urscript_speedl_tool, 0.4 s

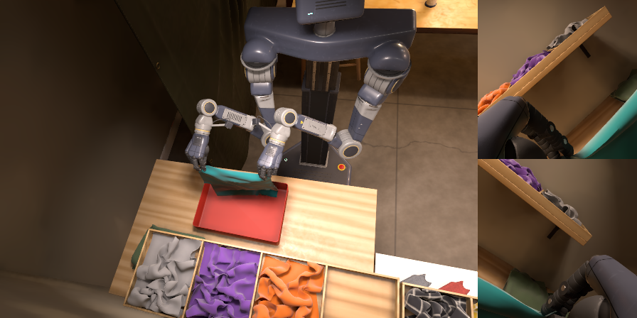R -330 1104 532, -13 91 -40, -29 -42 -86, 0, tips 14 38 124, 24 47 125, 6 49 125, -10 43 56, -22 42 51. L -90 1105 480, -19 91 -38, 41 42 81, 0, tips 17 -36 124, 24 -47 125, 6 -45 124, -10 -43 56, -22 -42 51. Base. Camera 1436, -15 88 45, 99 16 0

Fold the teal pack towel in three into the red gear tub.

speedl(in_tool([0.011, 0.049, 0.125, 0.16, 0.01, -0.01]), a=5) # right
rq_move(255) # right
set_thumb([0.000, 0.000, 0.000]) # right
set_index([0.000, 0.000, 0.000]) # right
set_middle([0.000, 0.000, 0.000]) # right
set_ring([0.000, 0.000, 0.000]) # right
set_little([0.000, 0.000, 0.000]) # right
speedl(in_tool([-0.024, -0.049, 0.123, -0.16, 0.00, -0.01]), a=5) # left
rq_move(254) # left
set_thumb([0.000, 0.000, 0.000]) # left
set_index([0.000, 0.000, 0.000]) # left
set_middle([0.000, 0.000, 0.000]) # left
set_ring([0.000, 0.000, 0.000]) # left
set_little([0.000, 0.000, 0.000]) # left
set_base([0.000, 0.000, 0.000])
